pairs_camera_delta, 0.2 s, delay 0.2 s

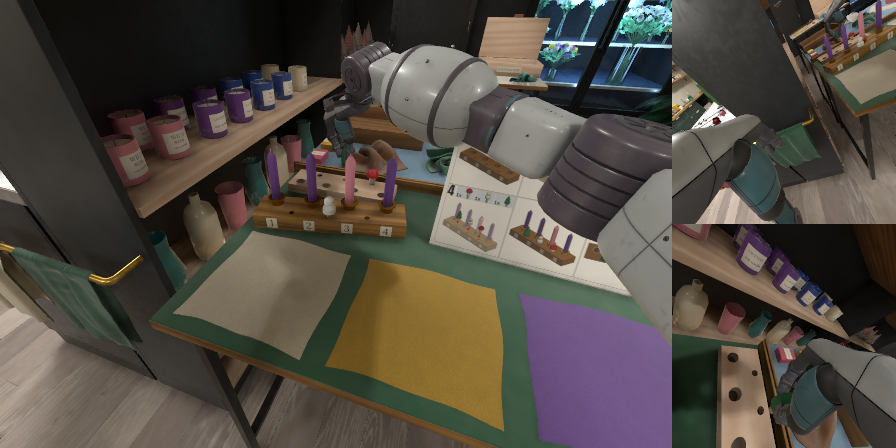R 24 -197 814, 15 73 67, -49 -53 69, 14, tips 21 40 153, 30 73 154, 6 75 154. L -582 121 324, 0 80 60, -7 60 -80, 119, tips 21 13 152, 30 -130 154, 6 -130 154. Base. Head 4 37. Camera 446, 0 -80 -60

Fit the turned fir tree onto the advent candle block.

R: position x=+3 y=-42 z=-58 rotation rx=-0.2 ry=+0.1 rz=+0.0 grip=-14 thumb thumb_x=+1 thumb_y=+11 thumb_z=-3 index index_x=-1 index_y=-6 index_z=-1 middle middle_x=+1 middle_y=-5 middle_z=-2 | L: position x=+0 y=+0 z=+0 | base forward=+0 left=+0 turn_left=+0.0 | head pan=+0.1 tilt=+0.0
